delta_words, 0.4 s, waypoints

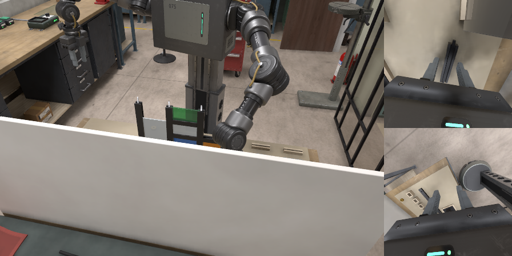R -485 537 1153, 0 100 -1, 45 1 89, 41. L 129 832 640, 0 100 0, -44 0 -90, 44. Base. Camera 1722, 1 62 79, 100 -1 0

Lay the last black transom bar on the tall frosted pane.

R right 0 L down 1 close 44 B500500500
